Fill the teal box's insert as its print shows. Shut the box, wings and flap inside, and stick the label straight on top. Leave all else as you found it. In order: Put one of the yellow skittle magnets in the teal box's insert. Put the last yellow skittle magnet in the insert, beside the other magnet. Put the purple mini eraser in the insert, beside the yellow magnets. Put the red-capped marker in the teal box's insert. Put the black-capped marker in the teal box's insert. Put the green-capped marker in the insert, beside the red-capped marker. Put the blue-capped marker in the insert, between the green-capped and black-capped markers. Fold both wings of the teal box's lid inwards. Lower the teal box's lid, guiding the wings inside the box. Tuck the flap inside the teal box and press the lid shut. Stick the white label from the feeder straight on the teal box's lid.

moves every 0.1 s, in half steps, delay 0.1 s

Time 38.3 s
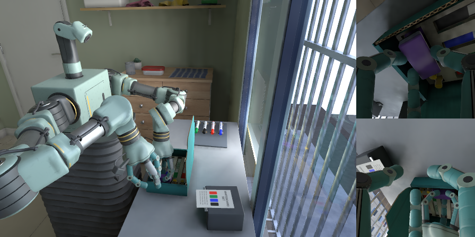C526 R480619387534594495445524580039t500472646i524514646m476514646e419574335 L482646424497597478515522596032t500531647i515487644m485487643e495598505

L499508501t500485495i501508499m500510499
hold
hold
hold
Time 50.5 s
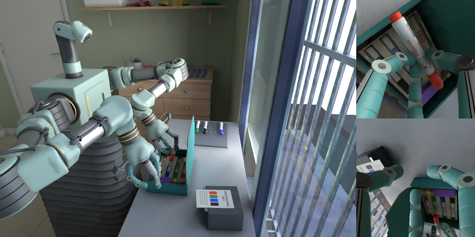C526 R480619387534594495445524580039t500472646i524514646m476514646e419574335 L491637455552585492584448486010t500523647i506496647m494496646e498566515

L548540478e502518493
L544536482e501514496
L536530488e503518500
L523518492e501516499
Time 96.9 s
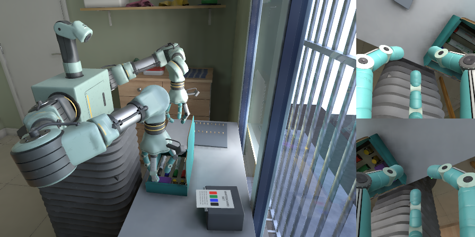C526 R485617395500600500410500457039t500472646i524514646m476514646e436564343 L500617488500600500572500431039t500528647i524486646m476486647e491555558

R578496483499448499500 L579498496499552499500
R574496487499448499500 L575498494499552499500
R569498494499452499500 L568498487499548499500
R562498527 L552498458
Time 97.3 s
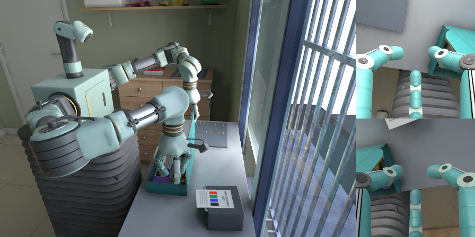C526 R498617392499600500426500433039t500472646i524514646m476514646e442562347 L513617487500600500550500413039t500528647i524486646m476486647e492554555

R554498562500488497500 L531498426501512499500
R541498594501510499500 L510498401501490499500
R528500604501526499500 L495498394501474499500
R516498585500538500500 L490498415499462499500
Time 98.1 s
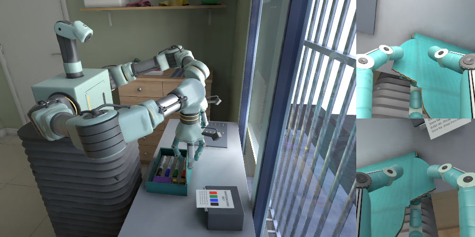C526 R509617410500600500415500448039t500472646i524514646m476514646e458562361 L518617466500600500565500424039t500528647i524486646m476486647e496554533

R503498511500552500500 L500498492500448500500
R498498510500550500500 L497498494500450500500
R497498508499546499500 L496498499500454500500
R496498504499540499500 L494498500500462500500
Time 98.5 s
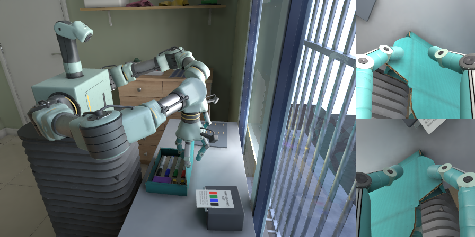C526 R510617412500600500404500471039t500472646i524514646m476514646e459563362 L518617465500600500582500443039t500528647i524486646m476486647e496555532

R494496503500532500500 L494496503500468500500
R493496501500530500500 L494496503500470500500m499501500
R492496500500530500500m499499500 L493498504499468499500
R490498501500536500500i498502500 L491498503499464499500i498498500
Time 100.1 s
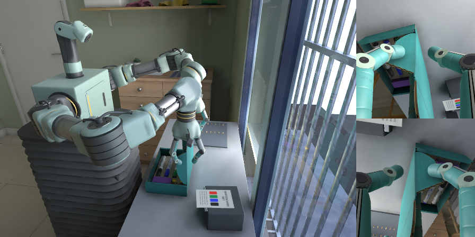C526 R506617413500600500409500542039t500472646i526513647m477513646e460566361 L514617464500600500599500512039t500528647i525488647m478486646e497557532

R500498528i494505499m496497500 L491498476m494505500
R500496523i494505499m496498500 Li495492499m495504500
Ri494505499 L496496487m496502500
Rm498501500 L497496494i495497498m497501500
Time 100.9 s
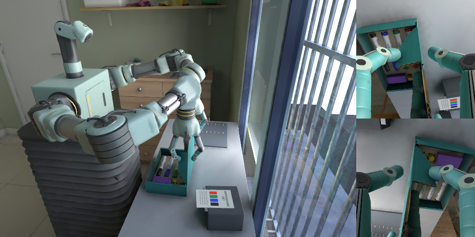C526 R506617418500600500413500549041t500472646i523517647m473512646e462567364 L513617460500600500598500520043t500528647i524481647m472489646e497558528

R497496500 L500498506i495502499
R496496490i496499499 L501498516500502500500i495502499m503497500
R496498482500494500500 L502498523500506500500i495503499
R498498480500488500500i496498499 L504496524500512500500i496503499
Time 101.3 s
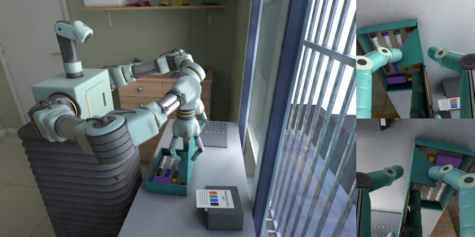C526 R506617417500600500413500549040t500472646i523516646m476514646e461567363 L513617461500600500598500519041t500528647i522482646m474488646e497558529

R500498483500482500500i497498500 L504496521500518500500i497503499
R502496487499474499500i498498500 L505496517500526500500i498503499
R502498490499468499500 L504498513500532500500i499503499
R500498494500464500500i499499500 L503498509500536500500i500503500
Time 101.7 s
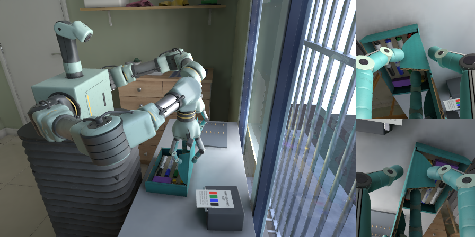C526 R506617414500600500408500539039t500472646i522515647m476514646e460566362 L514617464500600500600500509039t500528647i521485646m475486646e497557532

R499498496500466500500i500499500 L501498504500534500500
R499496499500470500500 L500498503499530499500i500502500
R500496500500472500500 L500498503499530499500i500501500
R500496500500468500500i501500499 L500496506500532500500
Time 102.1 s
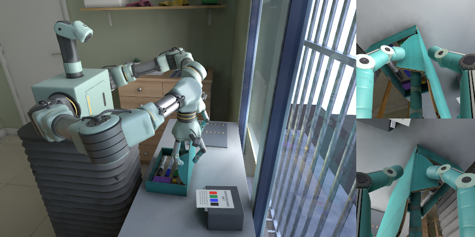C526 R506617413500600500403500523039t500472646i522514647m476514646e459565361 L515617464500600500600500492039t500528647i523487646m475486646e497556532

R499480499500466500500i501500500 L500480506500534500500i501500500
R499448496500472500500i502500500 L501446507500528500500i501499500
R496414484500480500500 L501414518500520500500
R491390464 L504390538
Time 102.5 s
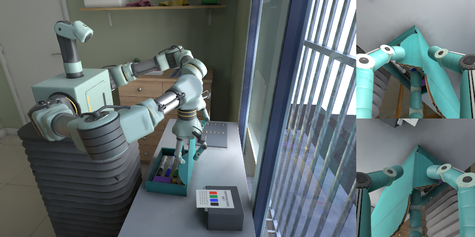C526 R507615412500600500400500506039t500472646i523513646m476514646e459563361 L515615465500600500597500474039t500528647i523488646m475486646e496554533

R490394452503500500500 L505396554497500503500i501499500
R494424450508514503500 L510424554493486507500
R502460459514526506500 L513460540488474511500
R509488475518536510500 L515488524484464515500
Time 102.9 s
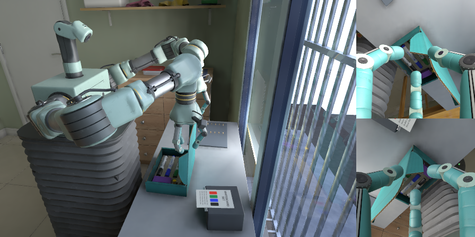C526 R506598405499600503400499506039t500472646i524513646m476514646e453553360 L517598472499600498597501474040t500528647i524486646m475486646e492545538

R512502486521542510500 L517502512483458517500
R513508493521544510500 L514508506481456518500
R510510496522544512500 L511512503481456518500
R510512499522544512500 L510512502481456518500
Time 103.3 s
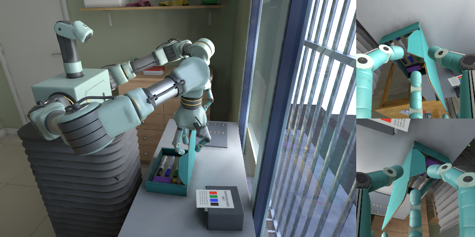C526 R508598402495599515404491527039t500472646i524513646m476514646e452556357 L519598474491599488600509496040t500528647i525486646m475486646e493548543

R508514500522544512500 L508514500483456517500
R507514502521542510500 L507514499483458517500
R504520504518536507500 L503522497486464514500
R501534510513524504500 L500534494490476510500e511554512
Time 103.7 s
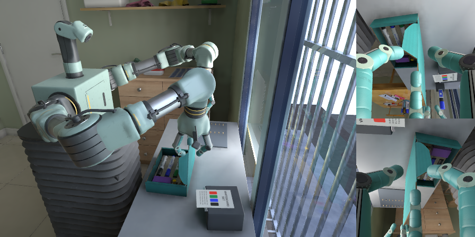C526 R509601402494596527413482545039t500472646i524513646m476514646e452562355 L521600473486596477597518516040t500528647i525486646m475486646e494555548

R497546517 L492546489e511552503
R491550522 L483550483
R485544528501504501500 L478546480497496500500
R481534529504506501500 L472536480496494501500
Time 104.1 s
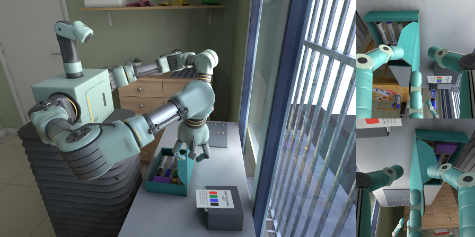C526 R509608405495594532418478553039t500472646i524513646m476514646e452568353 L520608471485595471594523525040t500528647i525486646m475487646e496563550

R475524529506510503500 L469526485494488503500
R471514525511516503500 L468514490490484507500
R469508522515518505500 L465510492486482508500m501499500
R467508521523516503500 L463508491480484511500
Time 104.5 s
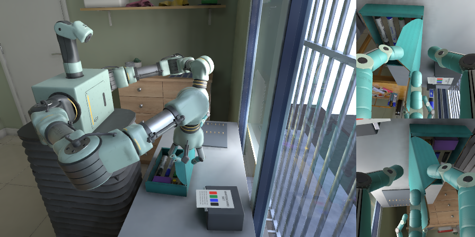C526 R506612409496593535421475556039t500472646i524513646m476514646e451573352 L516612468485593468592525529040t500528647i525486646m475487646e497568551

R467508523525508500500 L459510489477492508500m501498501
R466512525526498495500i499502500 L458512488474504502500
R463514525523488489500 L455514491475512497500i498498501
R459516521520482483500 L455516496475518491500
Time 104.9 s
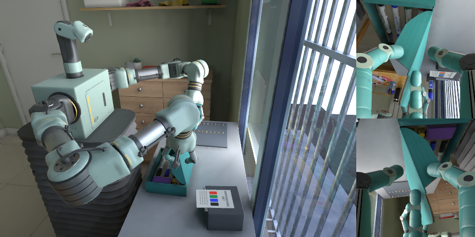C526 R501614413498588548424467556040t500472646i526512647m476514646e446580348 L509614466483588455590533530041t500528647i526487646m476486647e496575557

R457518516519480482500i497503500 L453520501476520490500
R456520512517478480500 L455522502476522487500i496498500
R457524511516478479500 L456524503479522484500m500498500
R457526511515478478500i496503500 L459526504480522483500
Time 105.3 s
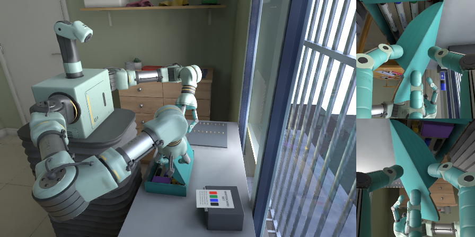C526 R494617415500582557415470544040t500472646i526513647m476514646e439586343 L503617466483582446594530516041t500528647i526486647m476487647e494583563

R460526511510480476500 L460528505483522480500i496499499
R460528511507482476500 L460530505485520479500i496500499
R463528511506484475500 L460530505486518477500
R464530509505484473500 L463532505488516476500i495500499
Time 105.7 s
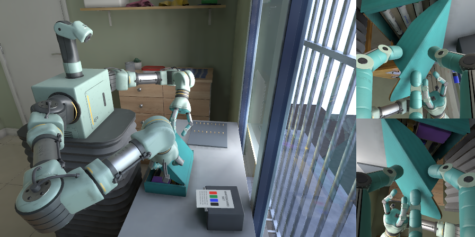C526 R488622417504579562408479532040t500472646i525515647m476514646e432590340 L497622466485579440598521502041t500528647i525485647m476487647e491589568

R466532508503484472500 L465534504489516474500i495501499
R467534507499486470500i496501499 L467536504492514472500m500497500
R469534505496488470500i497500499 L470536507495512472500i495502498
R473532501493490470500 L473534509498512472500
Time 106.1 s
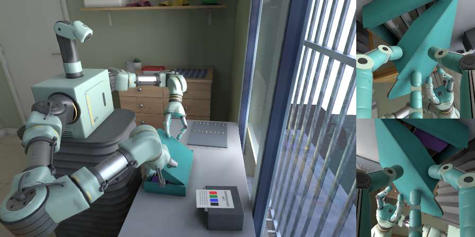C526 R483627418511577563403494524040t500472646i524516647m476514646e424593337 L491627467491577437600506493041t500528647i525484647m475487646e488594572

R477528497492490474500 L479530512500510472500
R482524493490492479500i497499500 L484524515502510476500
R486516491492494486500 L490516515503506483500i496502499m503497500
Ri500499500 L494508511502504490500
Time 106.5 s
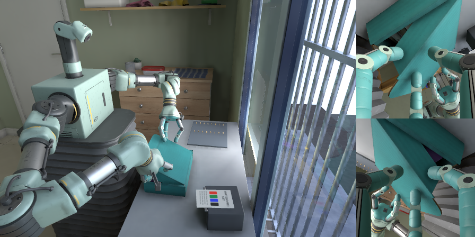C526 R480632417518577561402507519039t500472646i523516646m476513646e418594335 L489631468498577437599493488042t500528647i524485646m473486647e486596575

Ri502499500 Li500501500m504498499
R497500500499500499500 Li503500501
Lm505499499
Ri501500500 Li503499501
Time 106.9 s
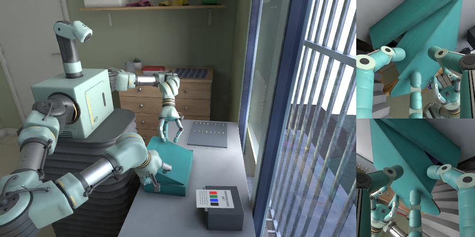C526 R480633416520578559402511518039t500472646i523514646m475513646e416594334 L488633469500578437598489486040t500528647i522487646m474485647e486596576

L497498503501500499500t500503499i504498500m502497499
Rm500501500 L499490504506500500500t500511500i511494500m493492500
L498478507511502503500t500519500i517490500m484487500
L498460510521502507500t500523500i521488500m474482499
L500444511528504512500m481491500
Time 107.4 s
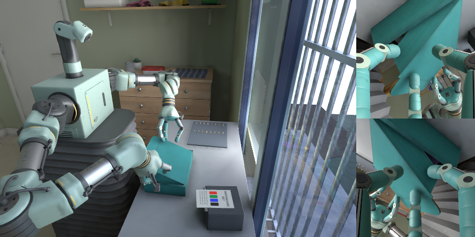C526 R480633416520578559402511518040t500472646i524514647m476514646e416594334 L488632470500579439598490486058t500538647i532482647m469479647e486594575

L496438501535504513500m490498500
Rm501501501 L490442487539504515500m498502500
L481458466542504518500m501502500
L474474444545504518500
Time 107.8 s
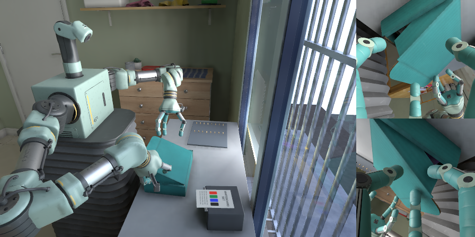C526 R480633416520578559402511518040t500472646i524514647m476514646e416594334 L488624471493588454599499483094t500554647i547473647m451471647e492582567

L470486429545506518500m501501500
L467492420544506516500
L466496419544506516500
Rm501502500 L466498419541504516500
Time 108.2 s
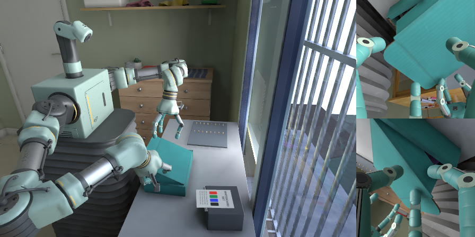C526 R480633416520578559402511518040t500472646i524514647m476514647e416594334 L484621461483596477597513482093t500555647i547473647m452472646e498572545

L471500430539504515500
R499496501t500497500i503501500m498503499 L477502444532502513500
R500484494494500503500t500489500i510506500m490508499 L482510459522502509500
R504468487489500505500t500489500i510506500m488509499 L486522466
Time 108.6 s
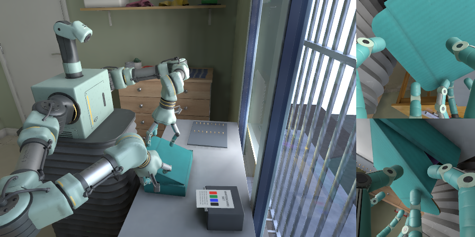C526 R480633416520578559402511518041t500471646i524514647m475514647e416594334 L479621450474596499595526484093t500555647i547473647m452472646e498566521

R526456483481498510500m488509499 L489530474
R550452488473498515500i504502500m491506499 L493534481
R582460504467498518500m498500500 L495526489
R609474520461498521500m502497501
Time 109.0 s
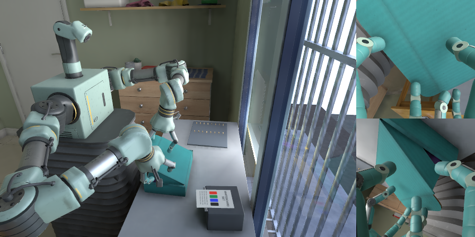C526 R481629414517582554402509517064t500461647i533520647m464523646e422591336 L477625445471596505595529485094t500555647i548473646m453472646e498568513

R625484535460498522500m504496501
R629492542459498523500
R621498556457498522500
R608506571457500522500
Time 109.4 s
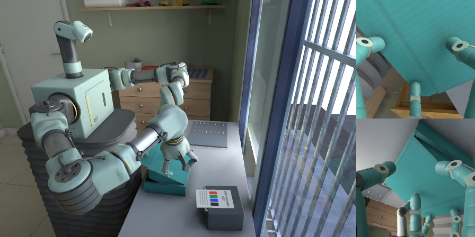C526 R501625416504594535401499514064t500460647i534520647m465520647e448584349 L477628444471596505594529485094t500555647i548472646m453472646e498569512

R588514591459498521500
R569524603460498519500
R547540591467498515500
R529554570476500509500 Lm499501500
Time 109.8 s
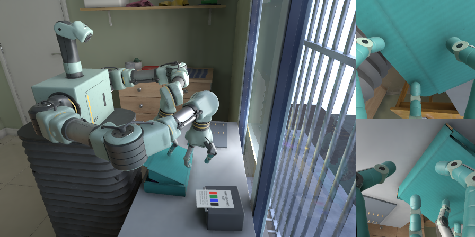C526 R517628428491599513402489514063t500460647i534520647m465520647e470575374 L477628444471596505595529485094t500555647i548472646m453472646e498569511

R511568540
R500576520 Lm500500501
R496576507 Lm500499500
R493568504
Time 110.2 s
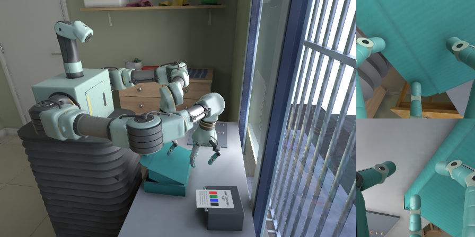C526 R520636437486599502402486516063t500460647i534520647m465520647e477578387 L477627444472596505595529485093t500555647i547472646m452473646e498569511

R487548504
R482528504
R483510503500500500500
hold
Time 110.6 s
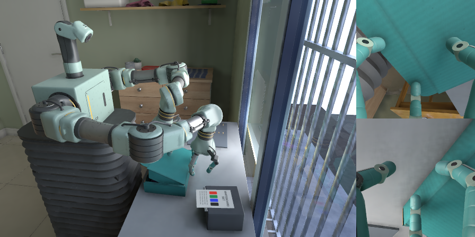C526 R519647437487599502402486516063t500460647i534520647m465520647e477584386 L477628444471596504595529485094t500555647i547473646m452472647e498569511

hold
hold
R492498500500502500500 L493508504499500493500
R487498498 L486520503497502486500
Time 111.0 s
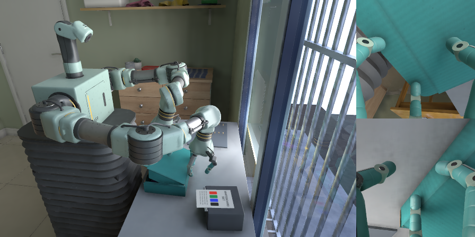C526 R518648437486599502402486516063t500460647i534520647m465520647e477585386 L477628444472596505595529485094t500555647i547473646m452472646e498569511

L476536504496502476500
L469546505495502469500
L469554505495502463500
Rm501501500 L474558505495502463500m501501500
